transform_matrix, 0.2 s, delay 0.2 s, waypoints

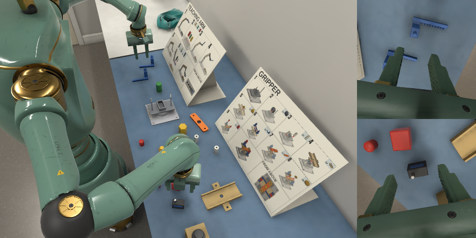R 373 -430 97, -1 0 -100, 92 -40 -1, 62. L 407 234 124, 0 1 -100, -100 9 0, 38. Base. Camera 260 -754 847, 20 61 -77, 95 -31 0
right matrix: 0.403 0.915 -0.010 0.373 0.915 -0.403 0.004 -0.430 0.000 -0.011 -1.000 0.097; gripper: 0.062
left matrix: -0.091 -0.996 0.000 0.407 -0.996 0.091 0.015 0.234 -0.015 0.001 -1.000 0.124; gripper: 0.038
base: 0.000 0.000 0.000

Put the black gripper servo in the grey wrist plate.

right matrix: 0.409 0.913 -0.009 0.374 0.913 -0.409 -0.002 -0.436 -0.006 -0.008 -1.000 0.094
left matrix: -0.081 -0.997 0.003 0.407 -0.997 0.081 0.014 0.235 -0.014 -0.002 -1.000 0.124
base: 0.000 0.000 0.001
